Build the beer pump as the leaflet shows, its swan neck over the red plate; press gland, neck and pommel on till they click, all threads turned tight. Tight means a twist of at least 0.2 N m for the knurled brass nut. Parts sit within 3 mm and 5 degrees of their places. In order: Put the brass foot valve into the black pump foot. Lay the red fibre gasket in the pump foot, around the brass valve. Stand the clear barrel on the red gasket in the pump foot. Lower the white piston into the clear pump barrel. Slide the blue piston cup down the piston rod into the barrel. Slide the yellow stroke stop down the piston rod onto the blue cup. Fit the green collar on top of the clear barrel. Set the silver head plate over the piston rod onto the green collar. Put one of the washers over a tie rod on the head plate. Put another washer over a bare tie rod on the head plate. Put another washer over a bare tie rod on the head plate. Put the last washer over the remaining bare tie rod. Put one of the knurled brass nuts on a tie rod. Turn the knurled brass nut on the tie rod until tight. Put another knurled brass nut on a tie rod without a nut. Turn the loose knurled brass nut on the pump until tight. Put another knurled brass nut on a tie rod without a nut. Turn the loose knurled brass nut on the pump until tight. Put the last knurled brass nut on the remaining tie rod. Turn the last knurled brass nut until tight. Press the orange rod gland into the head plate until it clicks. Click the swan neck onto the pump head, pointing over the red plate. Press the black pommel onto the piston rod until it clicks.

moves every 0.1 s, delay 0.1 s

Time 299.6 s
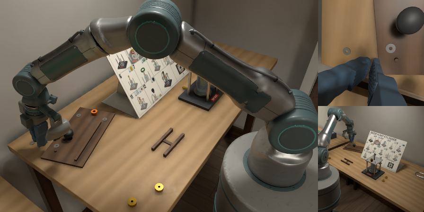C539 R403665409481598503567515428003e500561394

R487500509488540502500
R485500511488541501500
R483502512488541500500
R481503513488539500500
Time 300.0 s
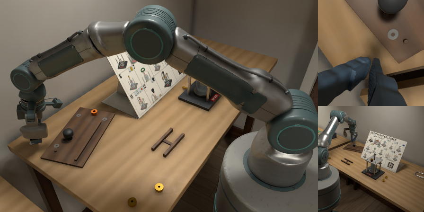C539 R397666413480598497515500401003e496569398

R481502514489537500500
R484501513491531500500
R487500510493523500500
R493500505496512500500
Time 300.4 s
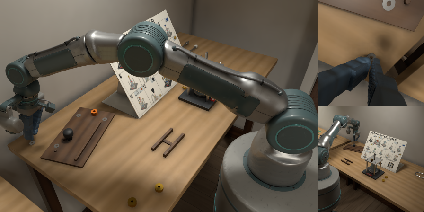C539 R389667418478597493466485407003e492580402

hold
hold
hold
R502498500
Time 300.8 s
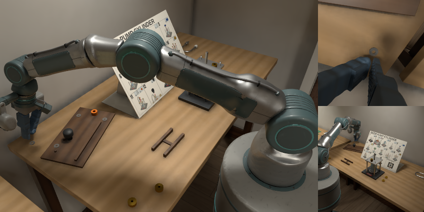C539 R387668419478597492460483410003e491581403

R502499500500500502500
R503502499498499507500
R504505499496498511500
R505508500497499510500
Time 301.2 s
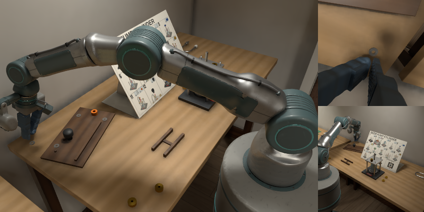C539 R388669419472596490462479410003e494575403

R503508500499500506500
R502505499
hold
hold
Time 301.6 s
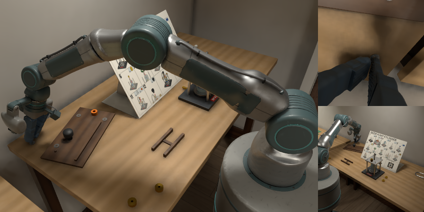C539 R388672419465593488464475410003e495573404

hold
R501498500
hold
R501499500499499501500
R502500500
R502501500500500500500
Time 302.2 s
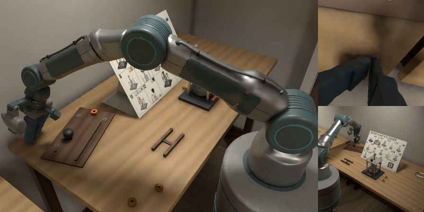C539 R388672419465593487465474410003e495573404

R502502500
hold
hold
R501501498
R500501497
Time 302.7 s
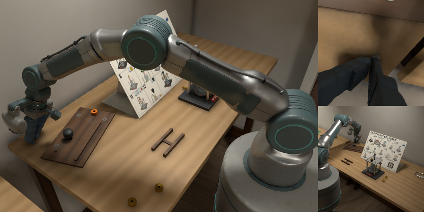C539 R388672419465593487465474410003e495574404

R500501495
R500501495
R500501495
R500501495
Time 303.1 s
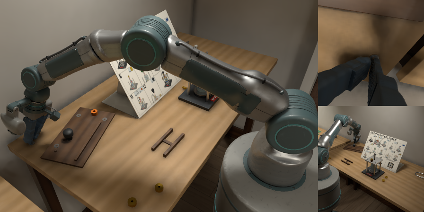C539 R388672417465593487465474410003e495574403

R500501495
R500501495
R500501495
R500501495
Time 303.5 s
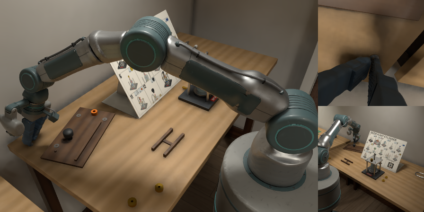C539 R387672416465593487464474410003e495574403

R500501495
R500501496
R501501497
hold
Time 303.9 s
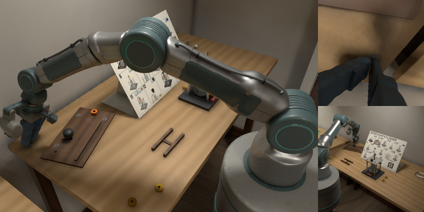C539 R387672414465593487465474410003e494574402

hold
R501496500
R501494499
R500490499501500497500
R500489500502501493500
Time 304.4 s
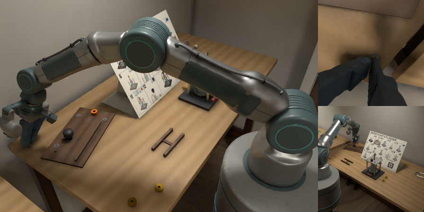C539 R386671414466593487464475410003e494574401

R498490500503501491500
R499493501503501491500
R501495500502501494500
hold
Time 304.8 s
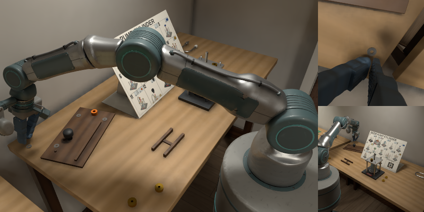C539 R385668414477597492461483410003e491582400

R502497500
hold
R502499500500499501500
R508498496503491501500
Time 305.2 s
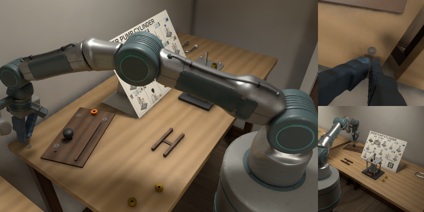C539 R385668414478597492460483410003e491582400

R515496491506482501500
R520494486509472500500
R524494485511465500500
R524495484512461499500
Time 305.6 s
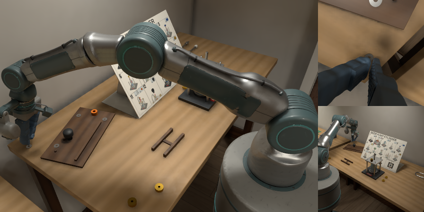C539 R391667410479598495489492401003e494571396

R522495486513460498500
R519496488512459498500
R516496490511459497500
R514497493511459496500
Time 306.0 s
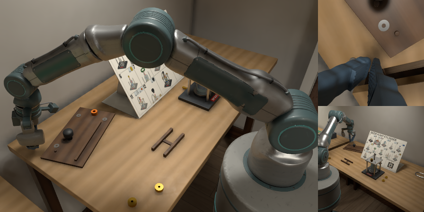C539 R400666405482598501546509412003e498563392

R511497494511459496500
R508498495511459495500
R505497498510459495500
R502499500510459494500
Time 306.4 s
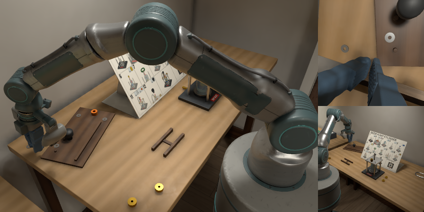C539 R403665402486599507588516456003e499561388

R500499502510459494500
R497500503509460493500
R495500505509460492500
R491500508509459492500
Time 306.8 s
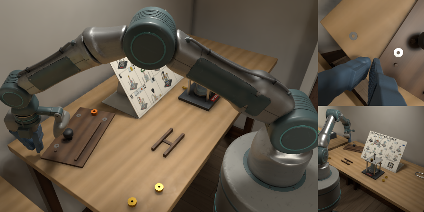C539 R402665403489599513599509515003e496565387

R488499509508459491500
R486501511508460491500
R485503512507462491500
R487503511506469492500
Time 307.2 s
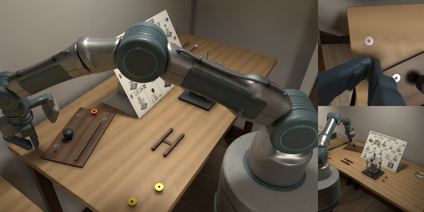C539 R396666407493598520574492567003e491575387

R490502509504478494500
R495500505502488497500
hold
hold
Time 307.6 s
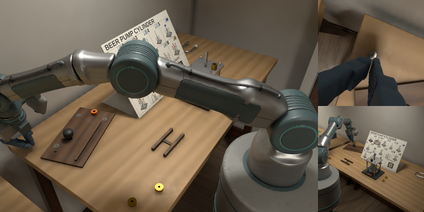C539 R392667410494597522551484584003e489582388

hold
R496501503504500502500
R490503507507501503500
R488506508509502503500
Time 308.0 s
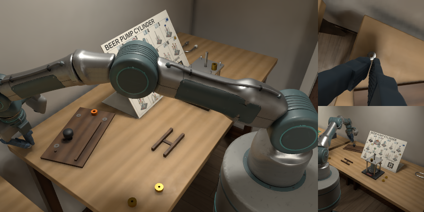C539 R391668411493596526552482584003e488585387

R489506508509502502500
R493506504506501502500
R497505502503500501500
R501502501
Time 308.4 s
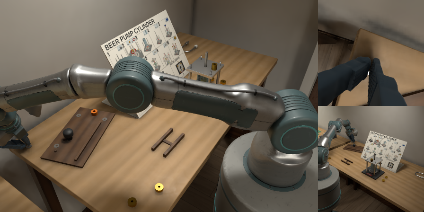C539 R386671414491593535554475580003e486593385

hold
hold
hold
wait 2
R503498501
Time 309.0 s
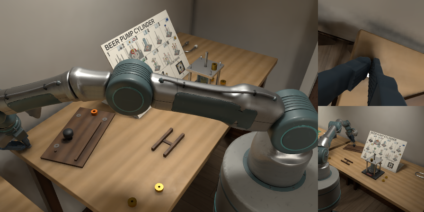C539 R386672414491593536554474580003e485593385

hold
hold
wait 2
R502499500
R502500500
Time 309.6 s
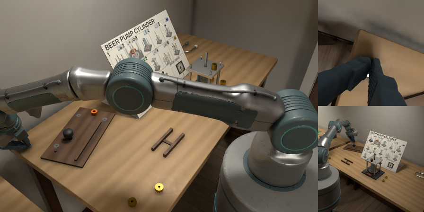C539 R386672414491593536554474580003e486592386

R502501500
R502501500
hold
hold
R504501501
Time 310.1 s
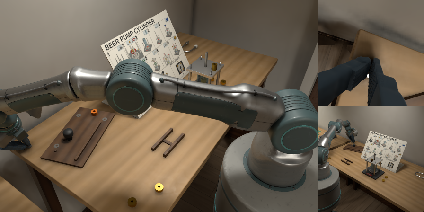C539 R386672414491593536554474580003e485593386

R505501501
R506501502
R506500503
R506500504
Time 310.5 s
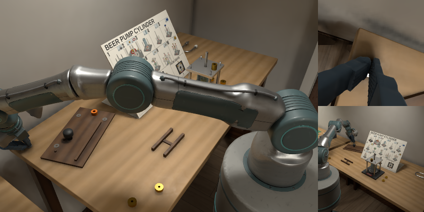C539 R387672414491593536554474580003e486590386

R506501504
R506501503
R506500502
R506500502
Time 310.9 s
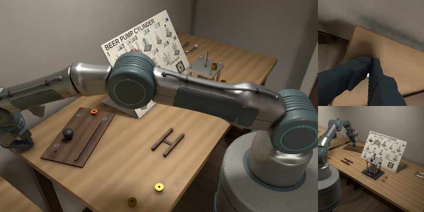C539 R389672416491593536554474580003e487588386

R506500503
R505501503
R505501503
hold
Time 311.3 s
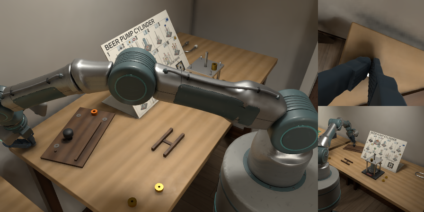C539 R390672417491593536554474580003e487586387

hold
hold
R502496500
R503493500
R508490496496500500500
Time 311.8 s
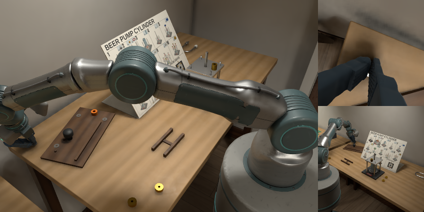C539 R390672417491593536554474580003e488585387

R513489493493499499500
R516489492491498498500
R515491492491498497500
R509494495
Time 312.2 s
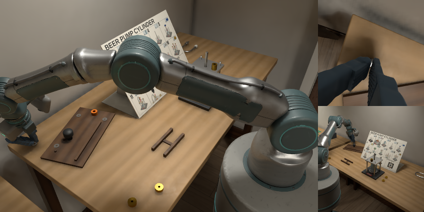C539 R395668414492596526552481583003e491577389

R504497497
hold
hold
R503496499498509503500
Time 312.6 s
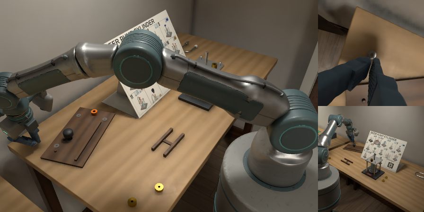C539 R396668413494597524551483584003e491576389

R505494498496518505500
R507493497494527507500
R507495496493534509500
R507497496493538509500
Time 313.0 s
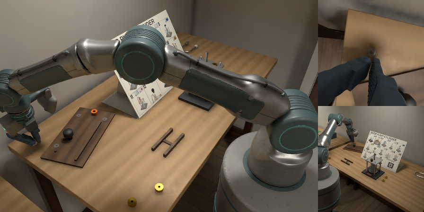C539 R398666412492598519575493566003e493572390

R506497497492539509500
R504499498491539508500
R503498499491539508500
R502499499491540507500
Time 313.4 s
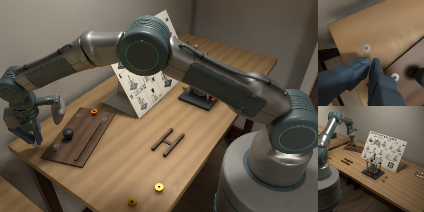C539 R399666411489599513598509516003e495568391

R501498500490540506500
R500498501490539505500
R498498502490539505500
R497499503489540505500
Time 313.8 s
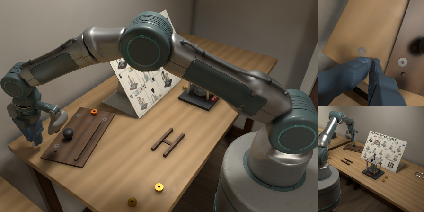C539 R399666411486599506589515458003e496567394

R496499504489540504500
R495499505489539503500
R494500505489539502500
R493501506488539501500
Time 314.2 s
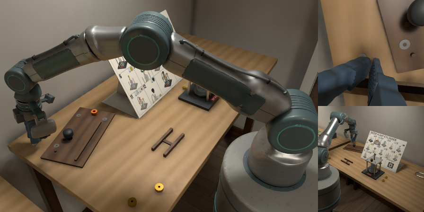C539 R396666413483599500551508414003e495570397

R491501507488539501500
R490501507488539501500
R490501507488536500500
R492500507490529500500
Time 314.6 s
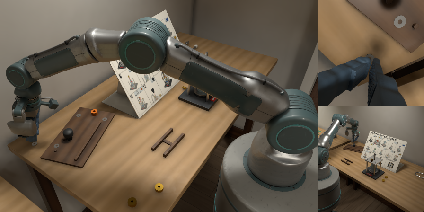C539 R392667416480598493496492400003e493575401

R494500506493521500500
R498498503496512500500
R500498501
hold
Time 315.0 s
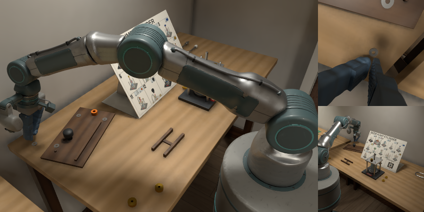C539 R390668417479597489470483406003e493578403

hold
R502503499497498506500
R504507499495498511500
R505508501496499510500
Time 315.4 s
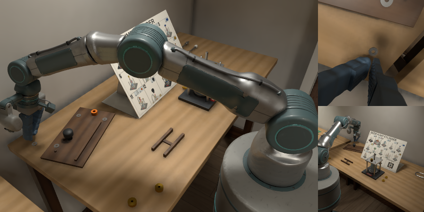C539 R389669417474596486473479406003e495574404

R503507500498499506500
hold
hold
hold
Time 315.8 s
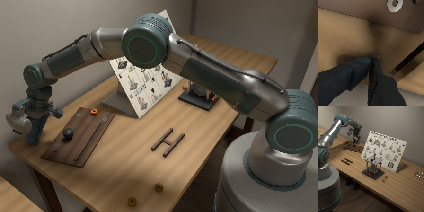C539 R390672417467593483475474407003e496573405

hold
R502499500
R502500500
R501501500
R501501500
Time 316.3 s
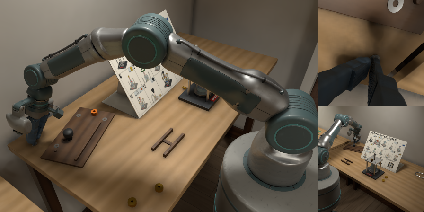C539 R390672417467593483475474407003e496573405

R501502500
hold
R501501500
R499501499
R498501498
R498501498
